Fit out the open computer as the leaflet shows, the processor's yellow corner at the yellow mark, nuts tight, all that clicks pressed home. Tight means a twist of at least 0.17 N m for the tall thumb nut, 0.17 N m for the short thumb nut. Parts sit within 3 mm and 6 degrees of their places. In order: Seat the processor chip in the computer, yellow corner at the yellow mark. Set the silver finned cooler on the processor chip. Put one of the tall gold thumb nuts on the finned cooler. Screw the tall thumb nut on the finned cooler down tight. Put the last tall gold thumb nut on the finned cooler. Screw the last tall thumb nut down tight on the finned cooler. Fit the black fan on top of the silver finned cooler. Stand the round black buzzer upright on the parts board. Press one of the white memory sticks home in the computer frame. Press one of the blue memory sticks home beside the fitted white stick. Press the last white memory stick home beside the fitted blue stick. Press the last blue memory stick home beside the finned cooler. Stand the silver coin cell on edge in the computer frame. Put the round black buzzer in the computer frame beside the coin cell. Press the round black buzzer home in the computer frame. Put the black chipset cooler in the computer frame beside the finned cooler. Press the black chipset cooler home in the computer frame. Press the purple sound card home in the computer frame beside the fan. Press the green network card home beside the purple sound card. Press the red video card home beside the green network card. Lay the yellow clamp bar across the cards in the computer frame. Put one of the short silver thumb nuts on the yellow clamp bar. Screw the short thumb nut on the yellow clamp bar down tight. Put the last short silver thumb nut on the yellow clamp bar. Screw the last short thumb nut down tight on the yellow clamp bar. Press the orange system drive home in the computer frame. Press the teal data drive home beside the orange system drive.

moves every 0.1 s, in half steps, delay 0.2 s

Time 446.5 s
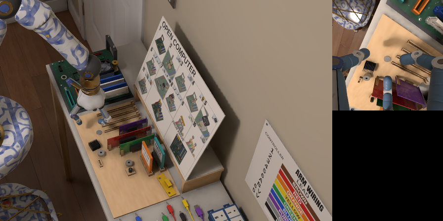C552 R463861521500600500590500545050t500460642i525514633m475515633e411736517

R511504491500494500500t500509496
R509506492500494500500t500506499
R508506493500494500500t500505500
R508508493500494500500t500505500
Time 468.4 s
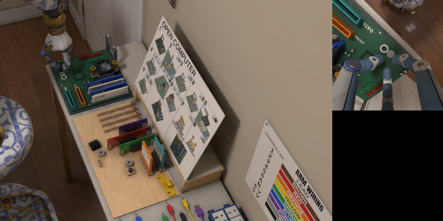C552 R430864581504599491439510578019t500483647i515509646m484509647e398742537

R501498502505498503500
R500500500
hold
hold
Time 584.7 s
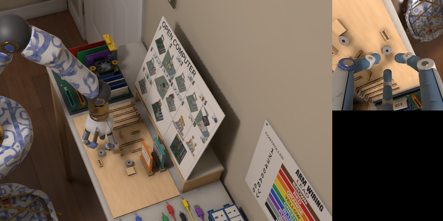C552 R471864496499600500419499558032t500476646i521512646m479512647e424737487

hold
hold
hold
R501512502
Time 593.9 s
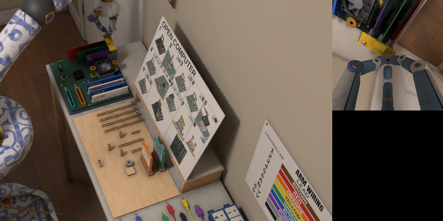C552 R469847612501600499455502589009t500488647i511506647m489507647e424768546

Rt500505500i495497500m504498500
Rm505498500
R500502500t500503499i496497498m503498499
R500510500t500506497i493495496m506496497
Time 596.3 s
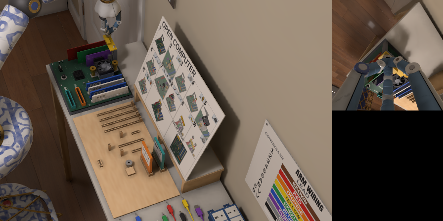C552 R469848613501600500546500411000t500495646i505503646m495504646e413770555

R499516498498610501500
R499516498498590501500
R499516498498566501500
R499516498498538501500
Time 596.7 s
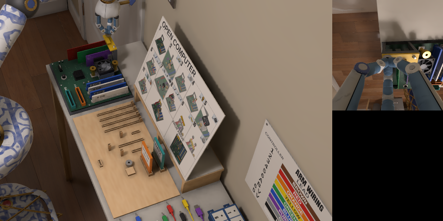C552 R469848613501600500469500405000t500496646i505503646m495504646e411771557

hold
hold
hold
R497504500
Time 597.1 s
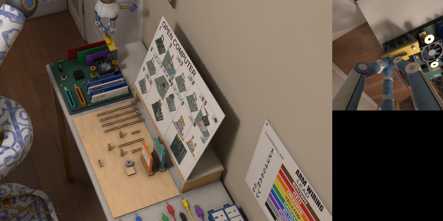C552 R469848613501600500448500415000t500496646i505503646m495504646e410772557

R497494500498496501500
R497492500500476500500
R500492500500452500500
R500498500500422500500
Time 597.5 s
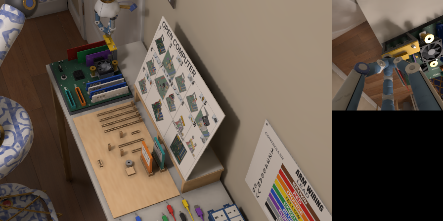C552 R468847613501600499454500411000t500496646i505504646m495504646e410771557

R500500500500398500500
R499500498500388500500e506494495
R500498500500386500500
R500500500500386500500t500532473
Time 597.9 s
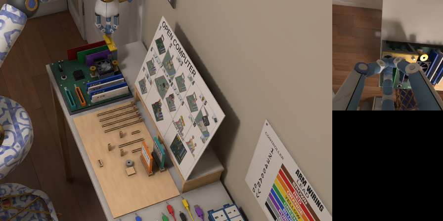C552 R468847613501600499520499402000t500496646i505504646m495504646e412770556

R500498500500386500500t500527479i466480466m532481467
R500500500500386500500t500522484i472484475m527485476
R500500500500386500500t500515489i478488483m520489484
R502500499500386500500t500509493i486493490m512493491
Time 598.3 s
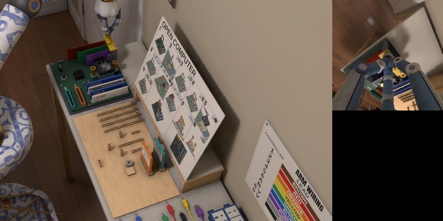C552 R468847613501600499587499450000t500495646i505504646m495504646e414769554

R500498500500386500500t500502498i494498497m504498497
R500498500500386500500t500501498i496499498m502499498
R500500500500386500500i496499498
R500500497498388501500i496499498m503499498
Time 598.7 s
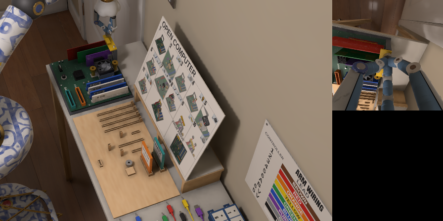C552 R468846613501600500595499532000t500493646i506504647m493504646e417767551

R499500498498386501500t500502499
R500500500500386500500
R500500500500386500500t500496501i501502501m498502501
R498500501500386500500t500499500i500501500m500501501
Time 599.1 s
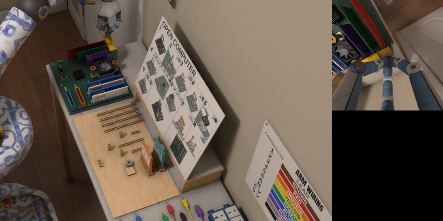C552 R469847613501600499540500592000t500492646i506504647m493505646e421767549

R500500500500386500500
R500500500500386500500t500501500i499500500
R500502500500388500500m502499500
R500502500499386498500t500501501m502499500
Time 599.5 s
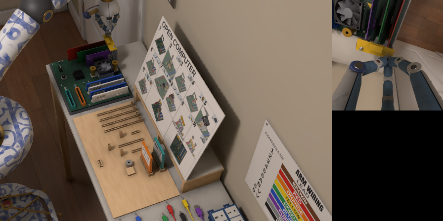C552 R468847613500600499458501591003t500491646i507506647m492506647e424768546

R500500500499390498500t500503498i494497496m506497496
R500498500500410500500t500516490i477488482m522488482
R500500500500434500500t500527479i466481464m534481465
R499510498500464500500t500527479i465481463m534482464
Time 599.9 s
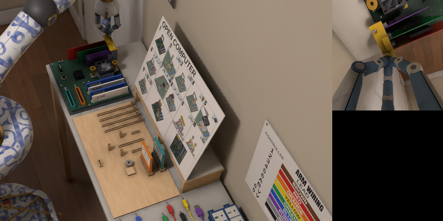C552 R469847613501600499407501536000t500493645i505504646m494504646e427768545

R499518498500492500500t500520485i472485473m527485474
R500514500500522500500t500514491i479488482m520489483
R500510500500550500500t500508495i486492490m513493490
R500510500500580500500t500501498i495497496m505497496
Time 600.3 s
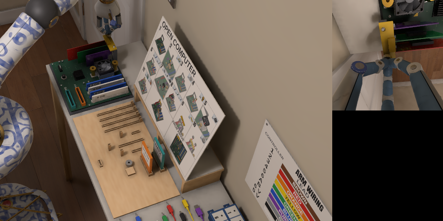C552 R468848613501600499404501527000t500495643i504504644m494504644e427769545

R500510500500602500500t500496501i501500501m498500501
R500508500500614500500t500503498i493496496m507496496e480500517
R500508500501616502500t500517490i478487483m522487483e480498517
R500508500501616502500t500528480i466480465m534481466
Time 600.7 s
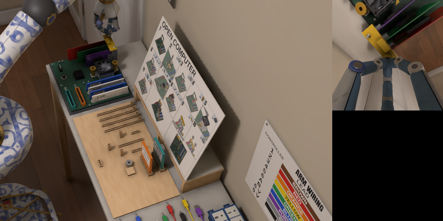C552 R468848613501600499442501581000t500492644i505504644m493504644e424768547

R500508500500616500500t500528479i465480463m535481464
R500508500498618501500t500528479
R500508500498618501500m535481465
R500508500500616500500i465479464m535480465
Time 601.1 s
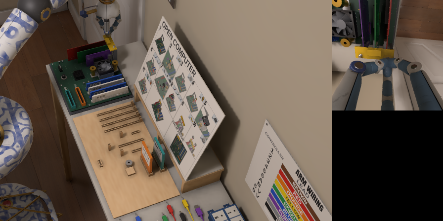C552 R469849612501600499522501598000t500494643i504503643m494502643e421768549

R498508501500616500500
R500508500500616500500
R500508500500618500500t500528479m536480464
R500508500500618500500i464479463
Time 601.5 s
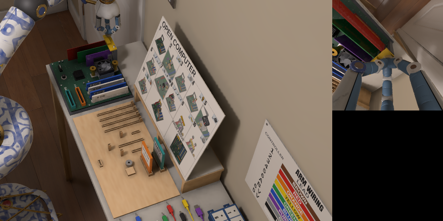C552 R468848613501600499587500549000t500494643i504503644m494502644e418768551

R500508500500616500500
R500508500500616500500t500529479
R500510500500616500500
R500510500500616500500i464479462
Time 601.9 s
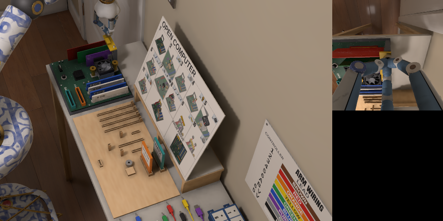C552 R468848613501600499594499467000t500494644i504502644m494502644e415769553

R502510499500616500500m537480463
R502510499500618500500
R502510499500618500500
R500510500498616501500t500529478
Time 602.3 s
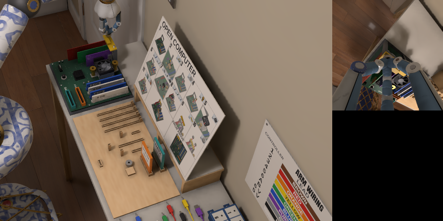C552 R468848613501600500538499408000t500494644i504502644m495502644e412770556

R500510500498612501500
R500512500500594500500
R499512498500568500500
R499510498500538500500
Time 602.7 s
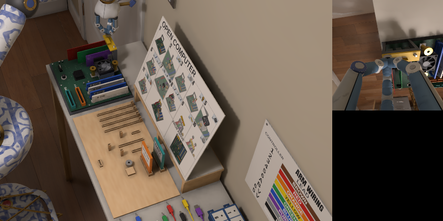C552 R468848613501600500463500407000t500494644i504502644m495502644e410772557

hold
hold
R500500500498502501500
R500490500498498501500
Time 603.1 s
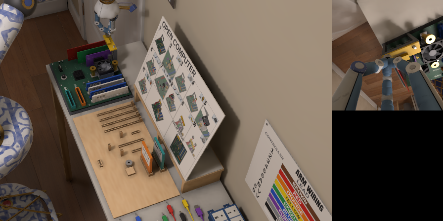C552 R468848613501600500449501414000t500494644i504502644m495502644e410771558

R500488500500478500500m537480462
R499492498500452500500
R499498498500422500500
R500500500500400500500
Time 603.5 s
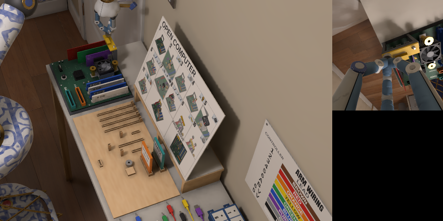C552 R468847613501600499464500407000t500494644i504503645m494502645e410771557

R500498500500388500500e509498495
R500498500500386500500
R500500500500386500500t500524483i468481469m532482470
R502500499500386500500t500519487i474484477m526486478
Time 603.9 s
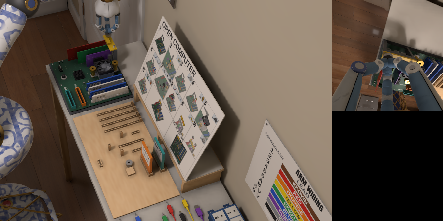C552 R468847613500600499540499408000t500494644i504503645m494502645e412770556

R500500500500386500500t500513492i481488485m519489485
R500500500500386500500t500506496i489492492m511493492
R500498500500386500500t500500499i497497498m503498498
R500498500500386500500t500499500i500498499m501500499
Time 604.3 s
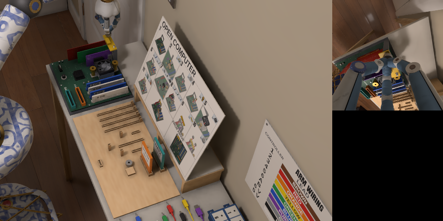C552 R468847613501600499595499469000t500492645i505502645m494501645e415768553

R500500500500386500500m501500499
R500500500500386500500
R502500499500386500500
R499500498500386500500
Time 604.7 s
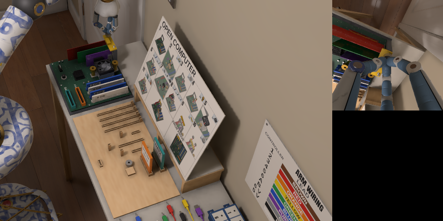C552 R468847613501600500586500551000t500490645i506502646m492502645e418768551

R499500498498386501500
R500500500498388501500m503499499
R500500500500386500500t500502499
R500500500500386500500
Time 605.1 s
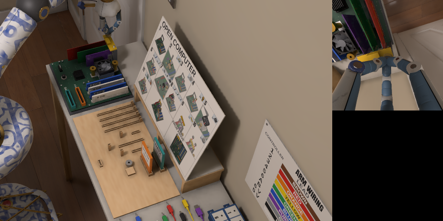C552 R468847613500600499520501598001t500490645i506502646m492502645e421768549

R498500501500386500500i498497498
R500500500500386500500
R499500498500388500500i497497498
R499500498500390500500m503499499
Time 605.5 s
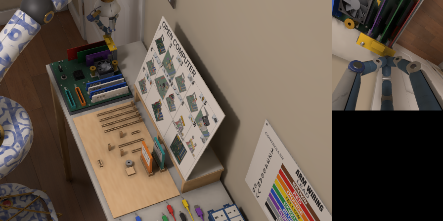C552 R468847613500600499440501580000t500490645i506502645m493502646e425768546

R500500500500410500500m504499499
R500500500502434499500
R500508500502464499500t500503499
R500516500500492500500
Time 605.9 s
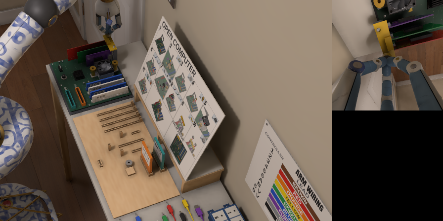C552 R468847613500600499403501526000t500490645i507502645m493502646e427768544

R500516500500522500500
R502512499500550500500t500508496i490493494m510495494
R502512499498580501500t500521488i475486480m525487480e485500513
R502512499498604501500t500531478i464480463m536481464e482502516
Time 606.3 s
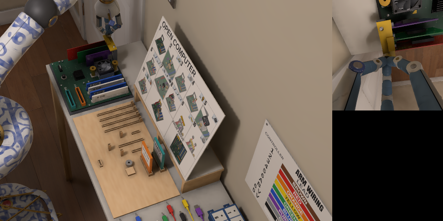C552 R468848613501600500407501537000t500491645i507501645m494502645e427768545

R500512500498614501500t500531477i463479461m536480462
R500510500500616500500
R500510500500616500500i463479461
R500510500500616500500
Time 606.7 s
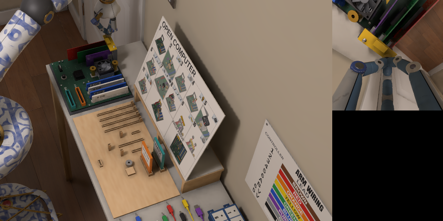C552 R469848613501600500460501592000t500493644i505501645m495502645e423768547

R500510500498618501500i463480461m536480462
R500510500500616503500
R500510500500616500500
R499510498500616500500
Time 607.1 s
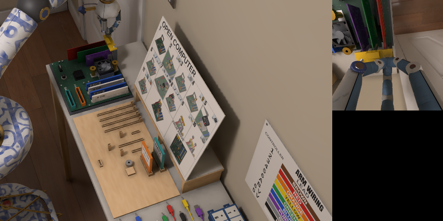C552 R468848613500600499542500591000t500494644i505502645m495502645e420768550

R499510498500616500500
R500510500500618500500
R500510500500618500500
R500510500500616500500
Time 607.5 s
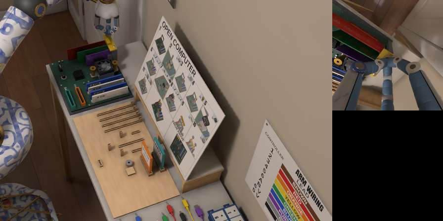C552 R468848613501600499596499530000t500494644i505502645m496502645e417768552

R500510500500616500500
R499510498500616500500
R499510498500616500500
R499510498500616503500
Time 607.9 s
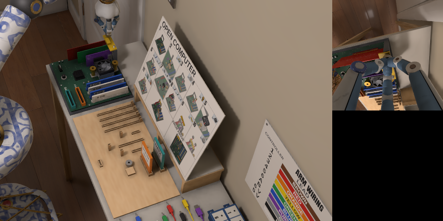C552 R468848613501600500586499449000t500494644i505502645m496502645e414769554

R500510500500618503500
R500512500500618500500
R500512500499616498500
R500512500500612500500
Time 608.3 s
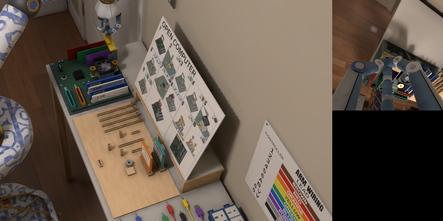C552 R468848613501600500519500402000t500494644i505501645m496502645e412771556

R500512500498594501500e486514512
R500512500498570501500e488516513
R500512500500538500500
R500512500500514500500
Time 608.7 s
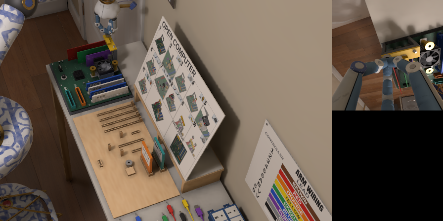C552 R468848613501600499454500411000t500494644i505502645m496502645e409772558

hold
hold
R500500500
R500490500498498501500
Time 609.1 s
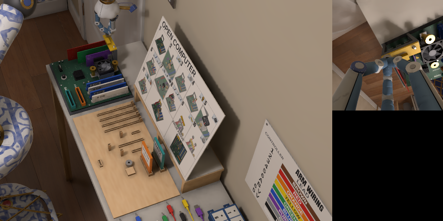C552 R468848613501600500449500414000t500494644i505501645m496502645e409772559

R500488500500478500500
R499492498500452500500
R499498498500422500500
R498500501500400500500
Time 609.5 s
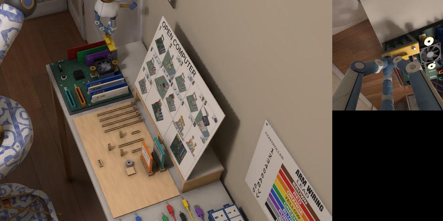C552 R468847613501600499464499407000t500494644i505502645m495502645e410772558

R498498501500390500500
R500498500500386500500
R500500500500386500500t500527480i465481465m533481466
R502500499500386500500t500522485i470484474m528484474
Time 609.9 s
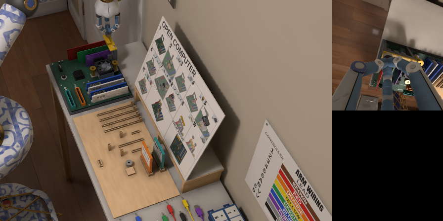C552 R468847613501600499541499409000t500494644i505502645m495502645e412770556

R500500500500386500500t500516490i476488482m521487482
R500500500500386500500t500510494i483492489m514491489
R500500500500386500500t500503497i491496495m506495495
R500498500498386501500t500498500i498500499m499499499
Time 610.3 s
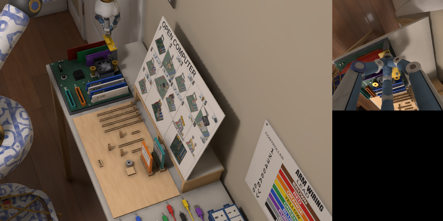C552 R468847613501600499595499469000t500493645i505502645m495502645e415768553

R500498500498386501500
R500500500500386500500i498500499
R499500498500388500500
R499500498500386500500m502499499
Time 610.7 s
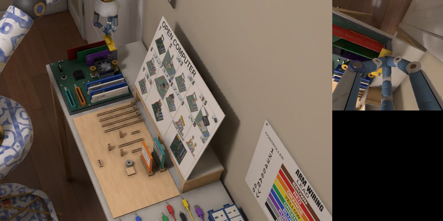C552 R468847613501600499586500551001t500490645i506503646m492502645e418768551

R502500499500386500500
R500500500500386500500
R500500500498386501500t500502499i497499499e509504495
R500500500498388501500m503499499
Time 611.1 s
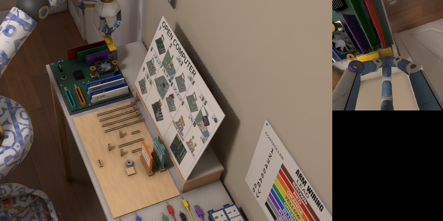C552 R468847613501600500520500598001t500490645i506503646m492503645e421767548

R500500500500386500500
R500500500500386500500
R500500500500386500500
R498500501500390500500
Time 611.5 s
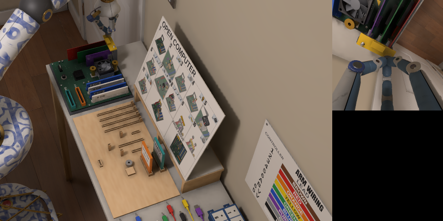C552 R469847613500600499440501580000t500490645i506503646m493503645e424768547

R499500498500410500500t500502500
R499502498500436500500t500503500i496499499m503499499
R500510500500464500500
R500516500500492500500i496499498
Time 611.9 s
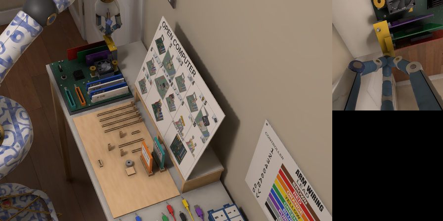C552 R468847613500600499404501526000t500490646i506503646m493503645e426768545

R500514500500522500500m504498499
R501514502500548500500t500508496i489494494m511494494
R500514500500580500500t500520488i474486480m525486480
R500514500500604500500t500530477i463480462m536480463
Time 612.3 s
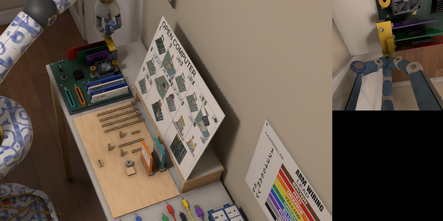C552 R468848613501600499407501537000t500491646i506503646m493503646e426768546

R501512502500614500500t500531476i463479460m536480461
R501512502500616500500m536480462
R503510500500618500500i463479461m536480462
R503510500500618500500
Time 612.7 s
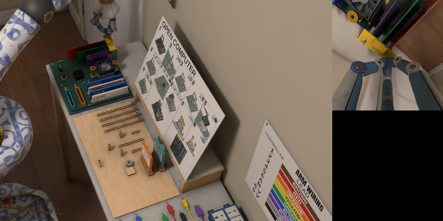C552 R468849613501600500460501592000t500494644i505502645m495502645e423768548

R503510500500616500500t500529477
R502510499500616500500
R502510499500618500500
R502510499501618502500
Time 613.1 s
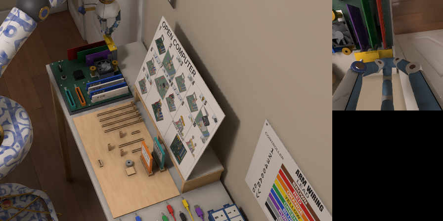C552 R468849613501600499541500591000t500494644i505502645m495502645e420768550

R502510499501616502500
R502510499498616501500
R502510499498616501500
R502510499500618500500
